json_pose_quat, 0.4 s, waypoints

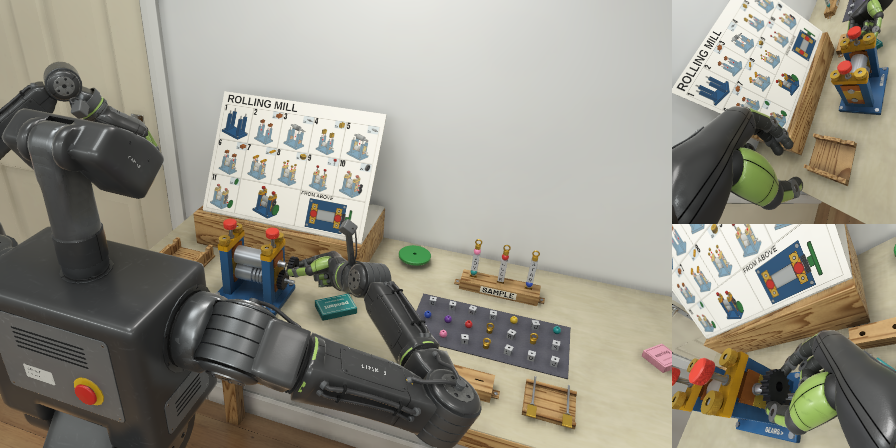R 461 -116 99, -8 94 -33, 97 -1 -26, 21, tips 15 22 124, 16 71 125, 7 45 63, -10 43 56, -22 42 51. L 454 261 272, 0 0 -100, -71 70 0, 35, tips 15 -22 124, 24 -71 125, 6 -72 125, -10 -40 66, -21 -39 59. Base. Camera -484 -546 821, 81 29 -51, 35 -94 2
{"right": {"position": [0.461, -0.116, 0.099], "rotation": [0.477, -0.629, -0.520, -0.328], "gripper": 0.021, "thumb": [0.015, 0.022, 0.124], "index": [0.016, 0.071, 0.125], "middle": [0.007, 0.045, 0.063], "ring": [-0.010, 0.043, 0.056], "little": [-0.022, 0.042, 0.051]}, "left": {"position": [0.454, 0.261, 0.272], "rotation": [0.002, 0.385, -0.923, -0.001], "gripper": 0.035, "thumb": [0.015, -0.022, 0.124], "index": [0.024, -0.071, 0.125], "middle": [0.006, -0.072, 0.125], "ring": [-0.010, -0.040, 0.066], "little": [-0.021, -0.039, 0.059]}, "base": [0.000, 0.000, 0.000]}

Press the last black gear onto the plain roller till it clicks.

{"right": {"position": [0.459, -0.114, 0.100], "gripper": 0.005, "thumb": [0.016, 0.039, 0.120], "index": [0.017, 0.055, 0.120], "middle": [0.007, 0.045, 0.062], "ring": [-0.010, 0.044, 0.056], "little": [-0.021, 0.042, 0.051]}, "left": {"rotation": [0.001, 0.384, -0.923, 0.003], "index": [0.024, -0.072, 0.125]}, "base": [0.000, 0.000, 0.001]}
